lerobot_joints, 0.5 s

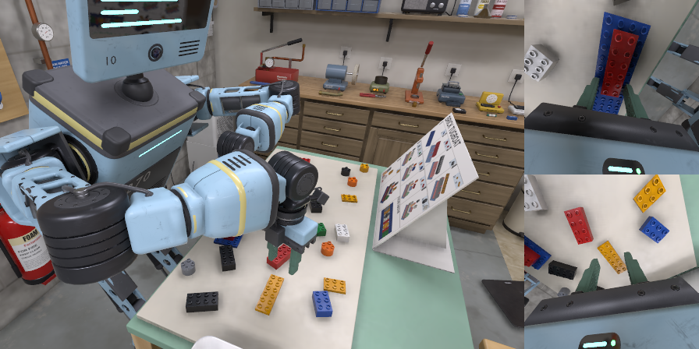R joints 133 27 -101 88 -77 87 -10, 549 -129 91, 0 -1 -100, 94 -35 0, 44. L joints 127 19 -97 120 -85 82 17, 367 28 39, 0 0 -100, -99 -12 0, 44. Torso joints 389. Base. Camera 661 -563 571, -30 80 -52, 93 37 3
{"right_j1.pos": 132.7, "right_j2.pos": 27.0, "right_j3.pos": -100.8, "right_j4.pos": 88.3, "right_j5.pos": -77.3, "right_j6.pos": 87.0, "right_j7.pos": -9.8, "right_grip.pos": 40, "left_j1.pos": 127.0, "left_j2.pos": 19.2, "left_j3.pos": -97.1, "left_j4.pos": 119.8, "left_j5.pos": -85.1, "left_j6.pos": 82.1, "left_j7.pos": 16.5, "left_grip.pos": 40, "t1.pos": 389.1, "forward.pos": 0.0, "left.pos": 0.0, "turn_left.pos": 0.0}

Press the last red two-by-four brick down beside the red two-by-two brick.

{"right_j1.pos": 132.5, "right_j2.pos": 26.9, "right_j3.pos": -100.8, "right_j4.pos": 88.1, "right_j5.pos": -77.3, "right_j6.pos": 86.9, "right_j7.pos": -9.8, "right_grip.pos": 40, "left_j1.pos": 130.7, "left_j2.pos": 26.2, "left_j3.pos": -94.9, "left_j4.pos": 116.6, "left_j5.pos": -79.5, "left_j6.pos": 85.8, "left_j7.pos": 11.6, "left_grip.pos": 40, "t1.pos": 389.6, "forward.pos": 0.0, "left.pos": 0.0, "turn_left.pos": 0.0}
